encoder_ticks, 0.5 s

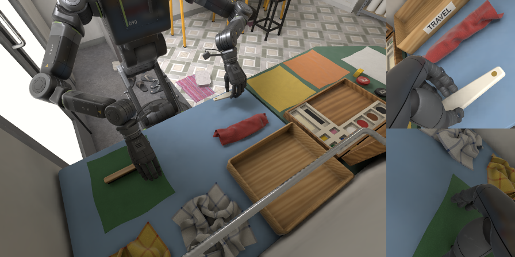R joints 55 41 -58 90 37 -66 44, 587 -235 27, 0 0 -100, 100 0 0, 96, tips 15 -12 123, 21 105 124, 4 106 125, -13 107 122, -28 105 102. L joints 48 53 -56 117 37 -74 52, 478 214 57, 0 0 -100, -100 8 0, 24, tips 15 -26 124, 20 -65 126, 5 -66 125, -12 -63 122, -28 -62 109. Torso joints 266. Base. Camera 926 -244 663, -50 28 -82, 52 85 -2
2674,2518,1392,3067,2474,1301,2545,96,15,-12,123,21,105,124,4,106,125,-13,107,122,-28,105,102,2597,2646,1413,3379,2464,1210,2641,24,15,-26,124,20,-65,126,5,-66,125,-12,-63,122,-28,-62,109,266,0,0,2048

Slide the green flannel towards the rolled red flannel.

2654,2517,1388,3063,2444,1328,2557,96,15,-12,123,21,105,124,4,106,125,-13,107,122,-28,105,102,2597,2646,1413,3379,2464,1210,2641,9,16,-42,120,21,-57,124,4,-60,122,-12,-62,121,-28,-62,110,266,0,0,2048
